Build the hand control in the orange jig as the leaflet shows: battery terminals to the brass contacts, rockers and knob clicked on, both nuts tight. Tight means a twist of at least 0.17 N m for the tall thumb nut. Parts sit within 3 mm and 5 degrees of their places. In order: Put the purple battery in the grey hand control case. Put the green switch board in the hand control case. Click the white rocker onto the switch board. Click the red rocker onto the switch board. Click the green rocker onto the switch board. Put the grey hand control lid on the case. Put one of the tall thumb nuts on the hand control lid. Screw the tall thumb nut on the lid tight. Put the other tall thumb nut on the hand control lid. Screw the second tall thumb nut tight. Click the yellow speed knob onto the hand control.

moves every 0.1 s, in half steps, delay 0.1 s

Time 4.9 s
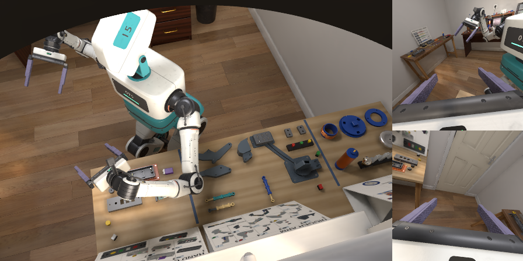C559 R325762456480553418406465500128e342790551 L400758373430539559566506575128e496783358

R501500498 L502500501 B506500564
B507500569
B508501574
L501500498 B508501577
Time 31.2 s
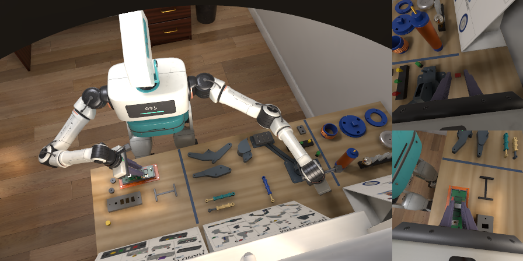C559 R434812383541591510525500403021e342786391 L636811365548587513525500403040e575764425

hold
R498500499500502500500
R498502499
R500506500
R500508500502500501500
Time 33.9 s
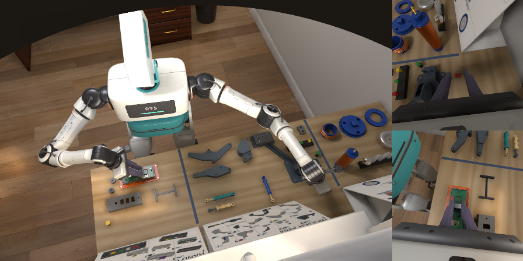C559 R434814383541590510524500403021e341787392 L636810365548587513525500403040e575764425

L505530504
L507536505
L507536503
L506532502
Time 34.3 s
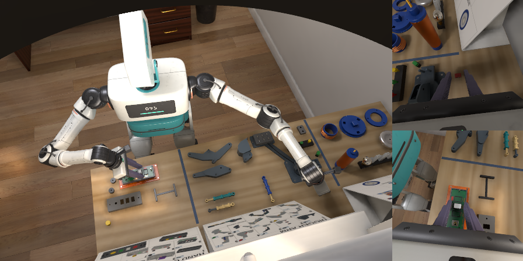C559 R434814383541590510524500403039e341787392 L637817366548587513525500403040e575767426

L504524501
L502512501
hold
hold
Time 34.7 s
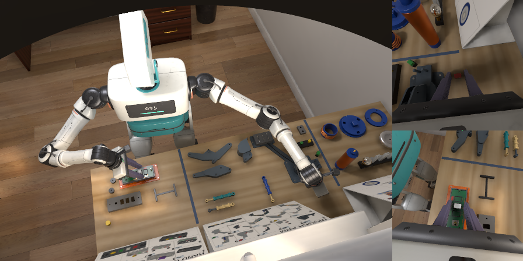C559 R434814383541590510524500403039e341787392 L638821366548587513525500403040e575768426

hold
R500482500 L500500500500500500460
R496462499
R476454491500502500500
R451460484501502496500
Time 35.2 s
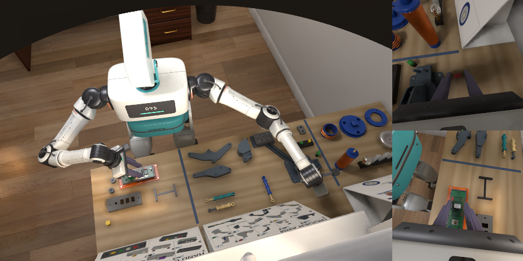C559 R433809383541590510524500403039e340784391 L638821366548587513525500403027e575768426

R429476478502502494500
R419492472503504493500
R419500472503504493500
R428500475500502494500 L498496499
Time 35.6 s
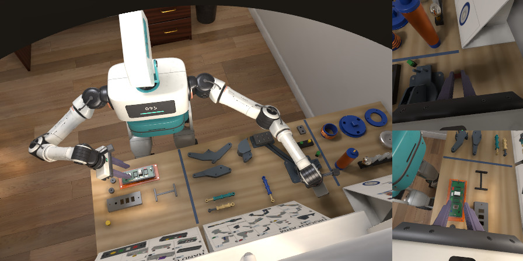C559 R417804377546588510521500402039e326779404 L638821366548587513525500403021e575768426

R447500482500502496500 L496474499
R464500489501502498500 L491448497500502500500
R481500495 L475426497500506500500
L458418497500514500500
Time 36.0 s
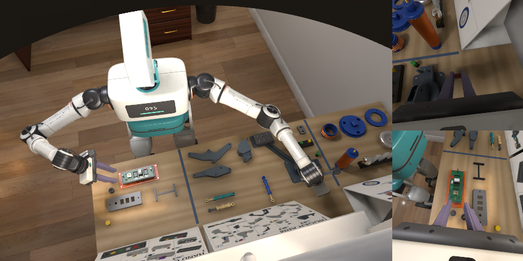C559 R407804374549586510520500402039e321776411 L636813365548587512524500403021e576765427

L440434501500524500500
L427458502502532501500
L422478503502536501500
L422488503501536503500
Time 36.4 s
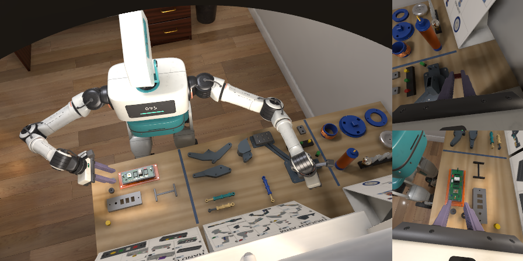C559 R407804374549587510520500402039e321776411 L622800365551586502504499400021e580763437

L419490504501536503500
L419490504501538503500
L419492504501538503500
L419492504501538503500
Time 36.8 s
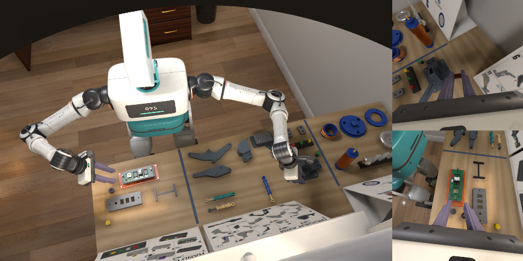C559 R407804374549587510520500402039e321776411 L605797366550586488477500403021e583763446

L418492502501538503500
L418494502501538503500
L418494503502538501500
L418494503502538501500
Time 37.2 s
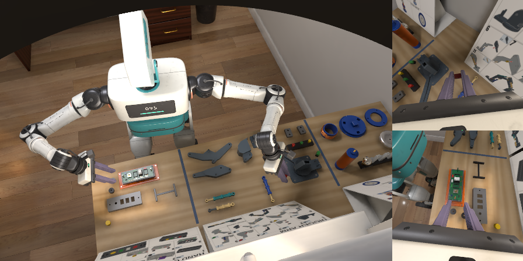C559 R407804374549587510520500402039e321776411 L588795367544586475450500413021e584762451

L419494504501538503500
L418496503501536503500
L417496505499536502500
L418496503499538502500
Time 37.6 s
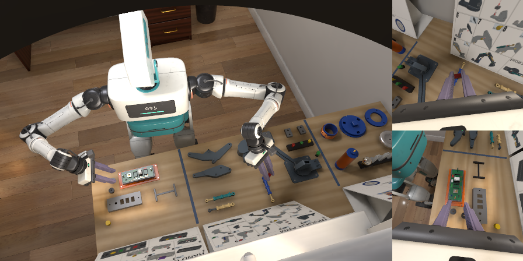C559 R407804374549587510520500402039e321776411 L570794368535586464428500431021e584761452

L419496504502538501500
L417498505502538501500
L417498505499538502500
L417498505499538502500e497494486
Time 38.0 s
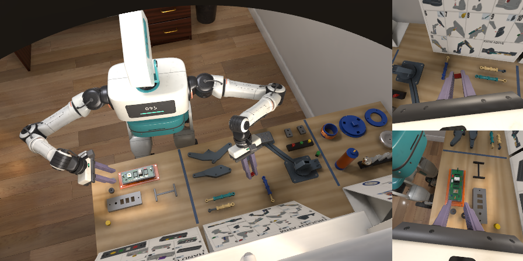C559 R407804374549587510520500402039e321776411 L552793369524586455411500454021e584761451

L417498505502536501500
L416500507502536501500
L416502507499538502500
L418500508499538502500
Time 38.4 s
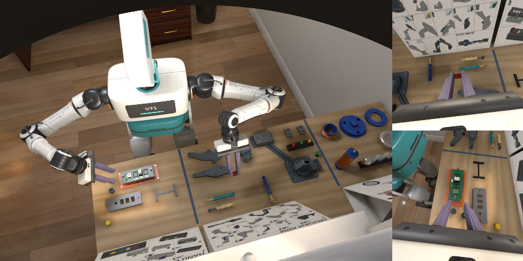C559 R407804374549587510519500402039e321776411 L533793371510587451402500480021e583762445

L418502508500538500500
L416502507500538500500
L416504509502538501500
L417504510501536503500
